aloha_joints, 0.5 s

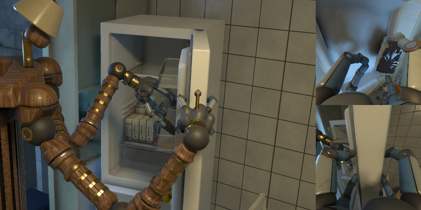R joints 39 50 -8 100 -71 94 -75, 669 -311 1776, 26 96 0, 68 -18 -71, 103, tips 0 -61 178, 61 2 178, 2 62 178, -60 -1 178. L joints -81 69 48 133 -54 -93 6, 641 -38 1716, 85 -17 -51, -49 -62 -61, 99, tips 0 106 179, 11 0 169, -1 -12 169, -103 -1 178. Torso joints 722. Camera 221 -1789 2267, 19 94 -29, 98 -19 4
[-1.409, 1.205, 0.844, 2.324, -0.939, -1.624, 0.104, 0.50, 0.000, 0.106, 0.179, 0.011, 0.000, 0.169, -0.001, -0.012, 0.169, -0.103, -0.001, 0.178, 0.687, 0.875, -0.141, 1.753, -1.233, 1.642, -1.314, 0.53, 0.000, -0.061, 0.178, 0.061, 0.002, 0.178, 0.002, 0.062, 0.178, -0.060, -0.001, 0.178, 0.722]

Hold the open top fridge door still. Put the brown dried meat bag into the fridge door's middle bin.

[-1.385, 1.205, 0.813, 2.338, -0.945, -1.702, 0.077, 0.49, 0.000, 0.105, 0.179, 0.010, 0.000, 0.168, 0.000, -0.010, 0.168, -0.100, 0.000, 0.179, 0.687, 0.871, -0.142, 1.756, -1.233, 1.641, -1.313, 0.45, 0.001, -0.043, 0.174, 0.024, -0.005, 0.167, -0.011, 0.027, 0.167, -0.029, 0.016, 0.168, 0.723]
